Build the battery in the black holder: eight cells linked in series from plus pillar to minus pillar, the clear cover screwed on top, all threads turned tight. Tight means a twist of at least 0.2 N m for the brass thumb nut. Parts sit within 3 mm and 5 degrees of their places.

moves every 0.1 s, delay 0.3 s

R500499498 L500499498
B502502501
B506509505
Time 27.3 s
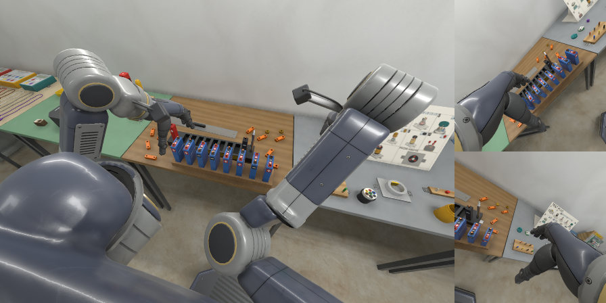C550 R562584324500600500551500586096t515488623i521606624m504606625r487607622l472604602e504583268 L465585333500600500450500414096t515512623i521394624m504394625r487393622l472396602e405594304 E530550

B512518509
B518527514
R498501504 B523535518
B527542521
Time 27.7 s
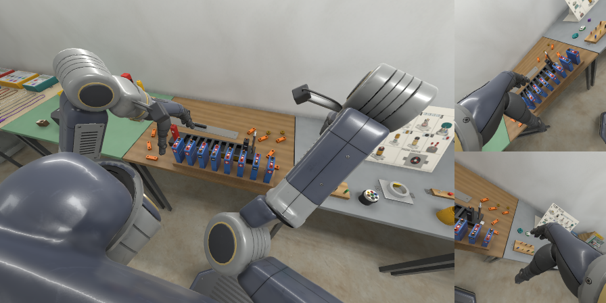C550 R561584325500600500551500586096t515488623i521606624m504606625r487607622l472604602e504584268 L465584334500600500450500414096t515512623i521394624m504394625r487393622l472396602e404594305 E530550

B530548524
B533552526
B535555528
R499499498 B535556529
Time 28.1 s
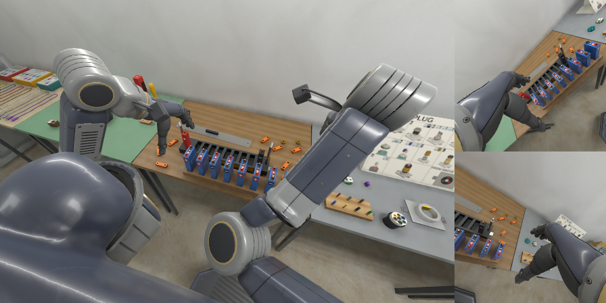C550 R561584325500600500551500586096t515488623i521606624m504606625r487607622l472604602e506583265 L465585334500600500450500414096t515512623i521394624m504394625r487393622l472396602e406594302 E530550

B535556529
B535554528
B533551526
B530546524
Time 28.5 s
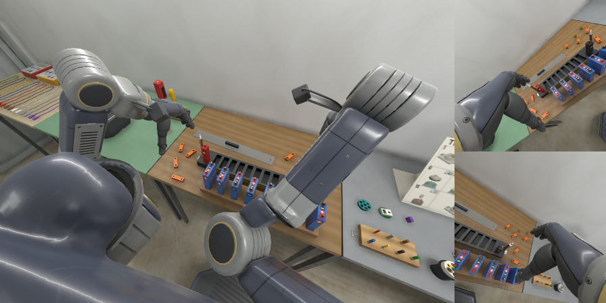C550 R561584324500600500551500586096t515488623i521606624m504606625r487607622l472604602e506583264 L465585333500600499450500414096t515512623i521394624m504394625r487393622l472396602e407594301 E530550

B526540521
B522533517
B517526513
B511517509
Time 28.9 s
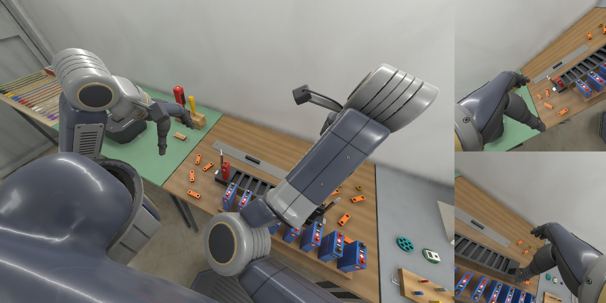C551 R562584324501600500551500586096t515488623i521606624m504606625r487607622l472604602e506583264 L465585333500600499450500414096t515512623i521394624m504394625r487393622l472396602e407594301 E530550

B505508504
hold
hold
hold
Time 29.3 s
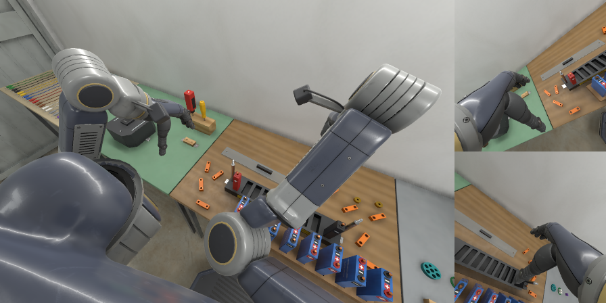C551 R562584323501600499551500586096t515488623i521606624m504606625r487607622l472604602e506583266 L466585332500600499450499414096t515512623i521394624m504394625r487393622l472396602e406593302 E530550

L500500501
hold
hold
hold
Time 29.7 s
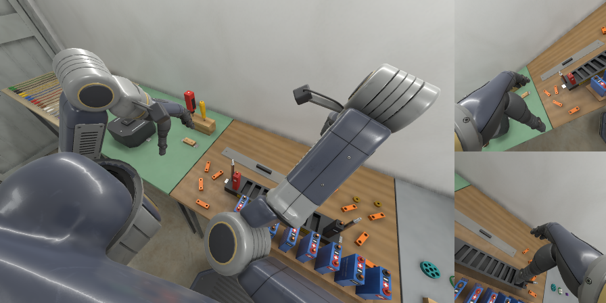C550 R562584324500600500551500586096t515488623i521606624m504606625r487607622l472604602e504583268 L465584333500600500450500414096t515512623i521394624m504394625r487393622l472396602e404594305 E530550

hold
hold
hold
hold
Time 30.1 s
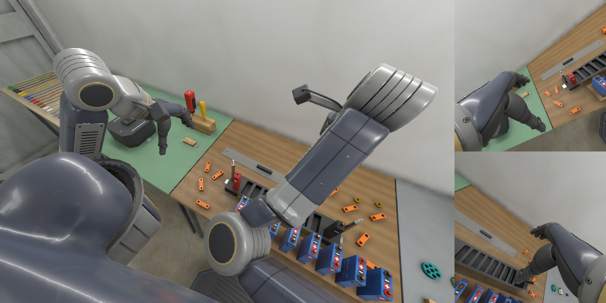C550 R562584324500600500551500586096t515488623i521606624m504606625r487607622l472604602e505583267 L465585333500600499450500414096t515512623i521394624m504394625r487393622l472396602e405594304 E530550

R502498500501500500500
R505495501503501499500
R509491502504501499500e508503506
R512488502505501499500e513504509
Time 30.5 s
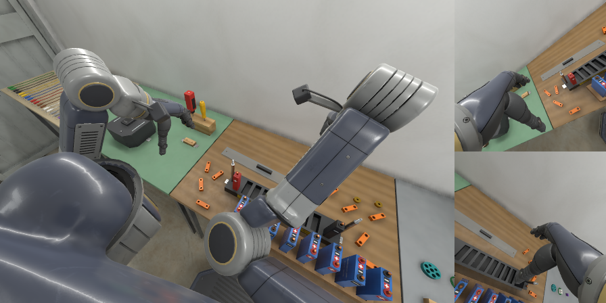C550 R562584324500600500551500586096t515488623i521606624m504606625r487607622l472604602e504583268 L465584333500600499450500414096t515512623i521394624m504394625r487393622l472396602e405594304 E530550

R516486503506502498500e515504510
R518484504508502498500e517505510
R520481504509502497500e520505511
R522478504510502496500e523506512
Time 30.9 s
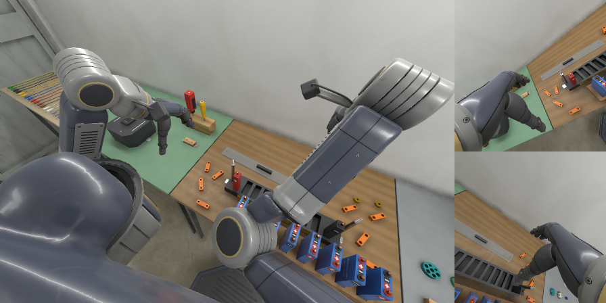C550 R566580326502600506552493585096t515488623i521606624m504606625r487607622l472604602e508584270 L465584333500600500450500414096t515512623i521394624m504394625r487393622l472396602e405593304 E530550

R523475504511501495500e526508512
R524473503511501494500e530507512
R525472501511501493500e533507511
R525472500511500492500e536508510
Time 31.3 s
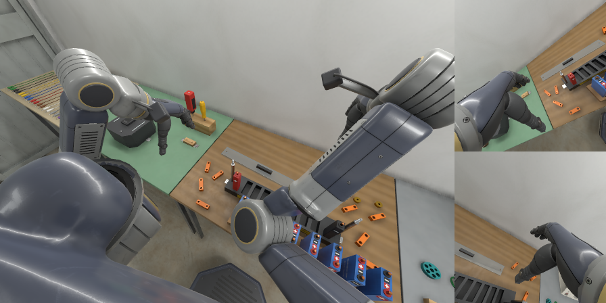C550 R575571329508598520554479582096t515488623i521606624m504606625r487607622l472604602e516586275 L465584333500600500450500414096t515512623i521394624m504394625r487393622l472396602e405594304 E530550

R524472499511500491500e540509508
R522472498510499490500e543509506
R520474497509498490500e545509503
R518477496508497489500e546509500
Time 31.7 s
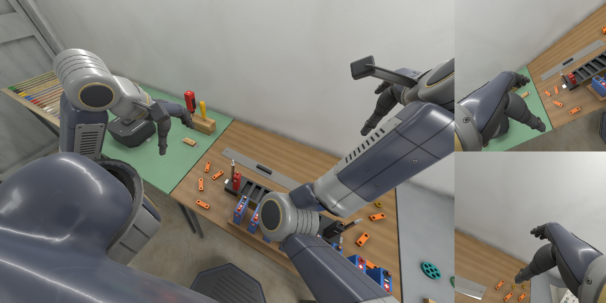C550 R586559331519592535551460577096t515488623i521606624m504606625r487607622l472604602e530589280 L465585333500600499450500414096t515512623i521394624m504394625r487393622l472396602e405594304 E530550

R516481495506496488500e548510496
R513486495504495488500e549509492
R511491495502495488500e549509487
R508496496500494488500e549509483
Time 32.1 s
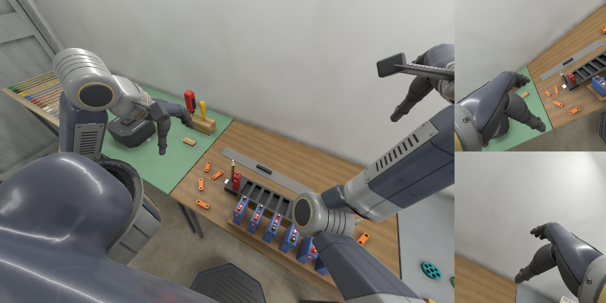C550 R594548331532583546540444572096t515488623i521606624m504606625r487607622l472604602e550593281 L465584333500600500450500414096t515512623i521394624m504394625r487393622l472396602e404594304 E530550

R505499498499491489500e549506480
R500499500499488491500e548502477
R494498501499485492500e547497476
R489498501499483494500e545494474
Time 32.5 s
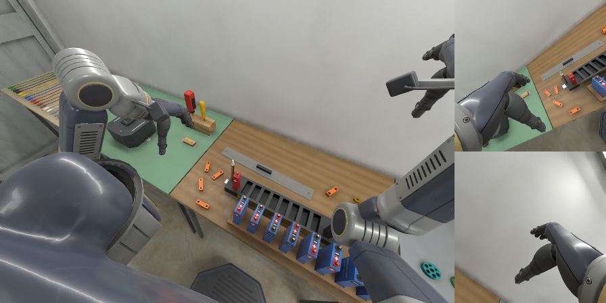C550 R599544330542575551522437574096t515488623i521606624m504606625r487607622l472604602e571597276 L465584333500600499450500414096t515512623i521394624m504394625r487393622l472396602e404594304 E530550

R487502500498482496500e542492472
R488507497496483498500e540491469
R492512493494485501500e539490465
R500515488493490502500e537487460
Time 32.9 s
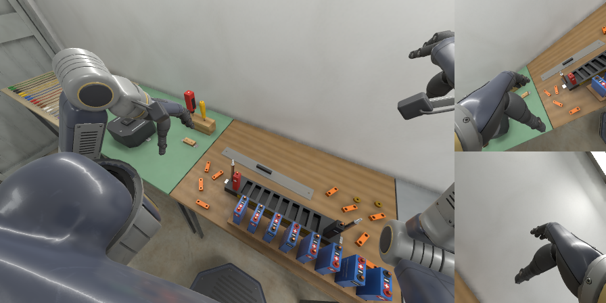C550 R595544332538572558498438578096t515488623i521606624m504606625r487607622l472604602e592596266 L465584333500600499450500414096t515512623i521394624m504394625r487393622l472396602e404594304 E530550

R512516484492496503500e534485458
R522516481492501503500e531483455
R528517478491505503500e527481454
R531519476490507503500e523480451
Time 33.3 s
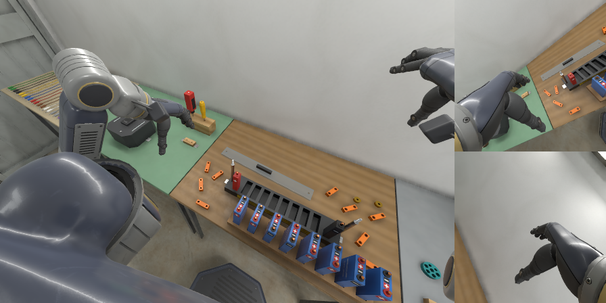C550 R593551328528578556484446582096t515488623i521606624m504606625r487607622l472604602e609592250 L465585333500600499450500414096t515512623i521394624m504394625r487393622l472396602e404594304 E530550

R531521474490509504500e518480451
R531522472490510506500e513481452
R529523470490510507500e508482454
R528524468490510507500e504482454
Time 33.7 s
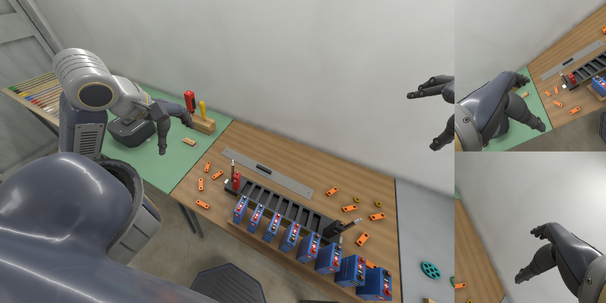C550 R606560319528586543493458590096t515488623i521606624m504606625r487607622l472604602e620584230 L465584333500600499450500414096t515512623i521394624m504394625r487393622l472396602e404594304 E530550

R527524467491511507500e501483455
R525523467492511508500e497484460
R522521467492511508500e495484463
R519519468493511508500e494485466
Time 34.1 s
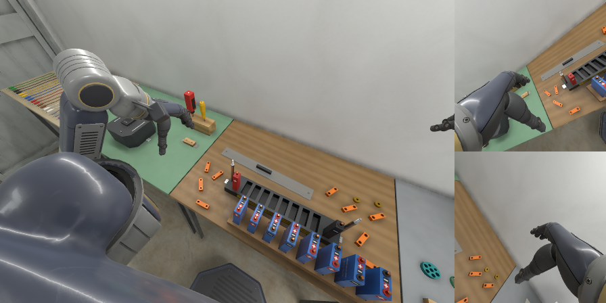C550 R618571305524594525511472595096t515488623i521606624m504606625r487607622l472604602e624576209 L465585333500600499450500414096t515512623i521394624m504394625r487393622l472396602e404594304 E530550

R516519468493511508500e493487470
R514516470494510508500e491486472
R512514473495509507500e491488475
R510513475496508506500e491490478
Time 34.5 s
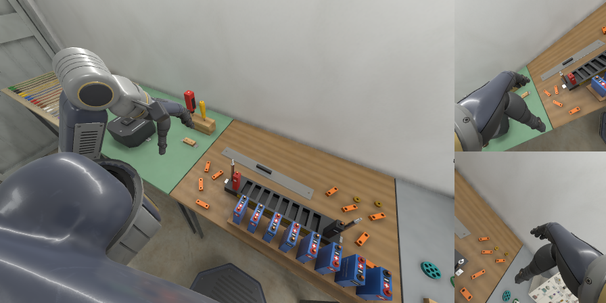C550 R627580290514598511530485594096t515488623i521606624m504606625r487607622l472604602e622568192 L465584334500600500450500414096t515512623i521394624m504394625r487393622l472396602e404593304 E530550

R508511478497508505500e492494482
R506508482498507504500e493494486
R503507486498505504500e495495491
R502504490498503503500e497494495
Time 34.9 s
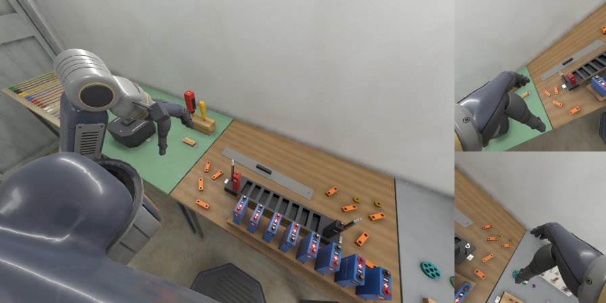C550 R632587279505600503544495590096t515488623i521606624m504606625r487607622l472604602e618564181 L465585334500600500450500414096t515512623i521394624m504394625r487393622l472396602e404594304 E530550

R501502493e498498497
Re499500498
R499500499500500500500
hold
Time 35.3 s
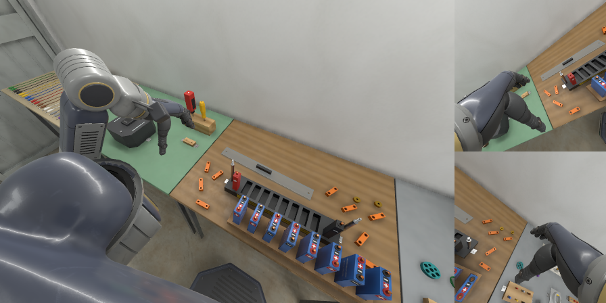C550 R634590273500600500550500586096t515488623i521606624m504606625r487607622l472604602e616562176 L465584334500600500450500414096t515512623i521394624m504394625r487393622l472396602e404594304 E530550

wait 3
R499499499
R499499498
hold
R499499499
hold
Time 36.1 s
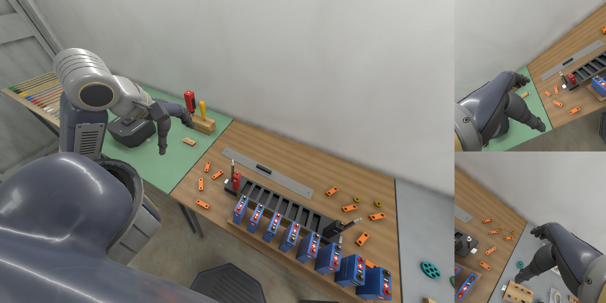C550 R634590273500600500550500586096t515488623i521606624m504606625r487607622l472604602e615562176 L465584334500600500450500414096t515512623i521394624m504394625r487393622l472396602e404594304 E530550

R499499499
L502501500502500499500
L510504504505500497500e499505494
L518508507509500494500e497509486
L525511510513500492500e499516481
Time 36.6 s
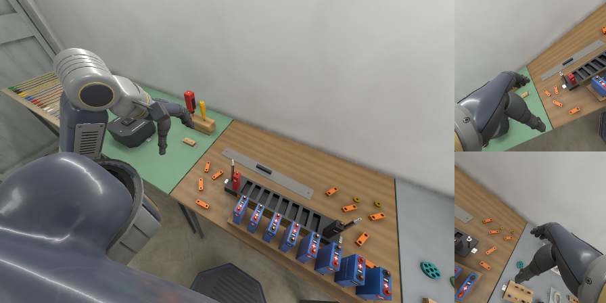C550 R634590273500600500550500586096t515488623i521606624m504606625r487607622l472604602e615562176 L465584334500600500450500414096t515512623i521394624m504394625r487393622l472396602e404594304 E530550

L530512512516500491500e509527482
L532513513517500490500e520538482
L532514513517500490500e528545477
L531514513516500490500e535548468
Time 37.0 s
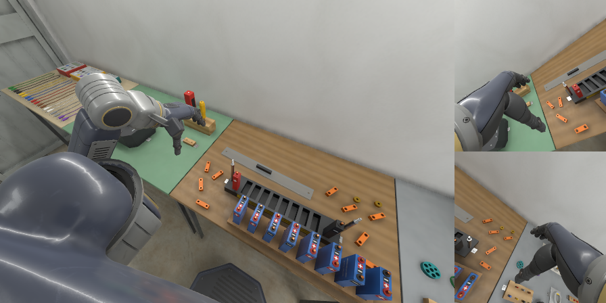C550 R634589273500600500550500586096t515488623i521606624m504606625r487607622l472604602e615562176 L474588338509598515450517415096t515512623i521394624m504394625r487393622l472396602e404598299 E530550

L530513512516500491500
L528512511516500491500
L527512510514500492500
L525510510513500493500e544524452
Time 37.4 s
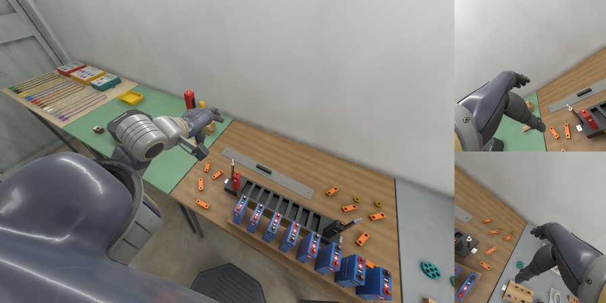C550 R634589273500600500550500586096t515488623i521606624m504606625r487607622l472604602e615562175 L489594345523590537455544422096t515512623i521394624m504394625r487393622l472396602e414616289 E530550

L522508510512500493500e525511463
L522508510511500493500
L529510512507500496500
L538509515502501499500
